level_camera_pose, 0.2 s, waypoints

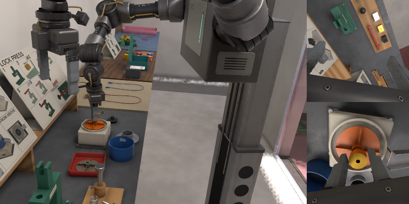R -226 564 1134, 0 100 0, -32 0 95, 36. L -200 217 603, 0 100 0, 74 0 -68, 110. Base. Camera 685, 3 39 92, 100 -7 0
R444641534500600500468500595036 L450554401500600500574500432110 B500500500

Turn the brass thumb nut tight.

R444641534500600500426500567036
